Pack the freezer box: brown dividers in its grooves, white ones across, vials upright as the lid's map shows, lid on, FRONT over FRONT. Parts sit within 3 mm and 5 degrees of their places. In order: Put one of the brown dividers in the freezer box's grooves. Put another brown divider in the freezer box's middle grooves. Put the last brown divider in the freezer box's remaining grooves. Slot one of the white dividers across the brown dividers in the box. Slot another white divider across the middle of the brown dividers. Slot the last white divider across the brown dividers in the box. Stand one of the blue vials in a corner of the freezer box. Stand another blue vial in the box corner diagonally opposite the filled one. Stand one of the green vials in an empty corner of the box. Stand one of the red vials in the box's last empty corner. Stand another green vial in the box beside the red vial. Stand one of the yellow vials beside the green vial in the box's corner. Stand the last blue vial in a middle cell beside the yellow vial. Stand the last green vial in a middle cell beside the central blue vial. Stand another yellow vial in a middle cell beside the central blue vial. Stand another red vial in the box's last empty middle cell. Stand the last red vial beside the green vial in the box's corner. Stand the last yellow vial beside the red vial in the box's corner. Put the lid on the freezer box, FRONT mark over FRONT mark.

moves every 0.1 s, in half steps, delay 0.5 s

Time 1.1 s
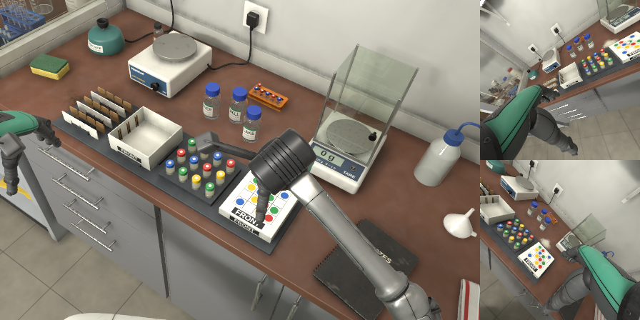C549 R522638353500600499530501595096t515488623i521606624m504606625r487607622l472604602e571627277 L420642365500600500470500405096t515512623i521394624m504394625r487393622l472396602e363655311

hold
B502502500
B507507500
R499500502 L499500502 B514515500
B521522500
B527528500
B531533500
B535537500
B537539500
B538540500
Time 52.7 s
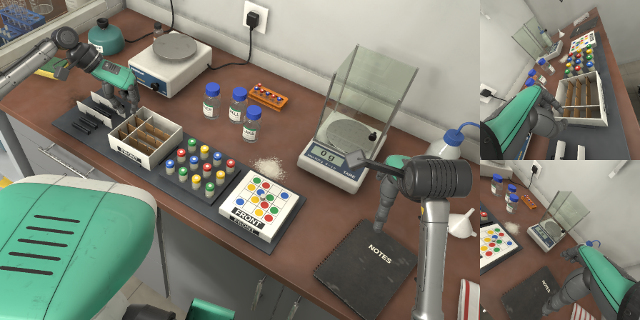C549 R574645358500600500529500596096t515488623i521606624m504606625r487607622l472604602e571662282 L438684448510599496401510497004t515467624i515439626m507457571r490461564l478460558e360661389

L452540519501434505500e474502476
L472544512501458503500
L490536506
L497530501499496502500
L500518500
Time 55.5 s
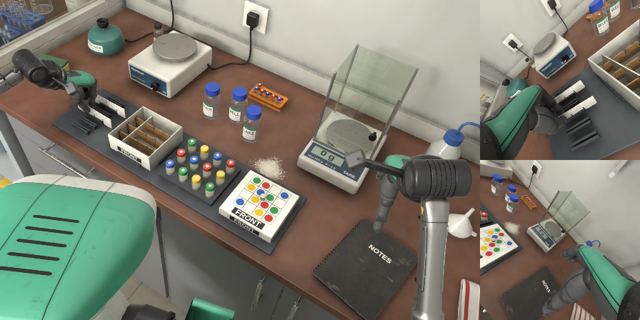C549 R574645358500600500529500596096t515488623i521606624m504606625r487607622l472604602e571662282 L411694459502600502446503416000t515461625i516448626m507457570r491460562l479461556e342662376

L571488469500566496500
L573496468500568496500
L572498467500568496500m500500499r500499499l500499499
L573500465500566496500
L574500466500566496500
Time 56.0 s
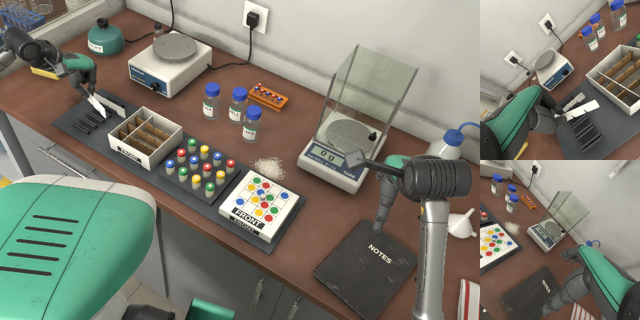C549 R574645358500600500529500596096t515488623i521606624m504606625r487607622l472604602e571662282 L415680457503600503432504427000t515461625i517448626m507456566r490459559l479460553e345658378

L573500468500568496500e570496535
L573500468500568496500
L571502469502564497500
L556506474502550497500
L538508482501534498500
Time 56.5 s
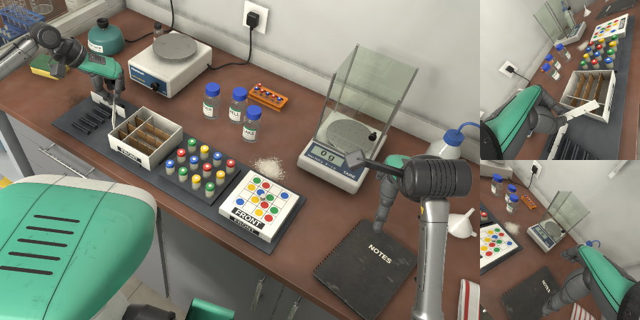C549 R574645358500600500529500596096t515488623i521606624m504606625r487607622l472604602e571662282 L436678448507600499402507484000t515461625i517448626m507456564r490458557l478458552e359659388

L519508490500518500500
L509510496500506500500
L503508499
hold
hold
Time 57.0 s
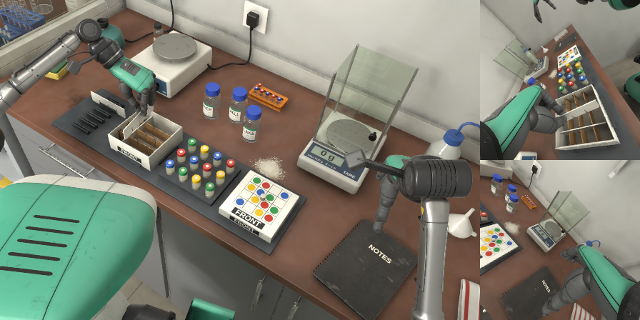C549 R574645358500600500529500596096t515488623i521606624m504606625r487607622l472604602e571662282 L452679441509599496406510534000t515461625i517448626m507456564r490458557l478458552e375659395

hold
hold
hold
hold
hold
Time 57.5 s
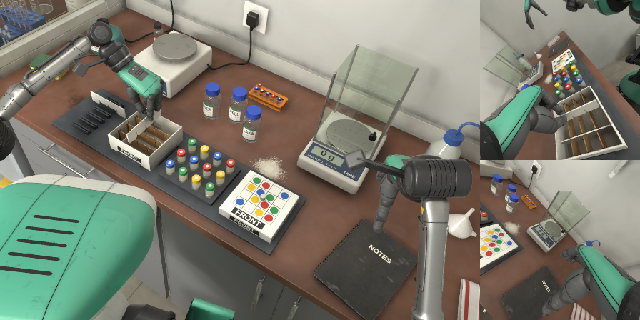C549 R574645358500600500529500596096t515488623i521606624m504606625r487607622l472604602e571662282 L455681440509599495409510541000t515461625i517448626m507456564r490458557l478458552e379660396

hold
L500500500499500502500
L500502500498500503500
L500504500498502503500
L500502500498502503500
L500502500
L501502498499500502500
L500506500
L500508500
L500510500
L498512499
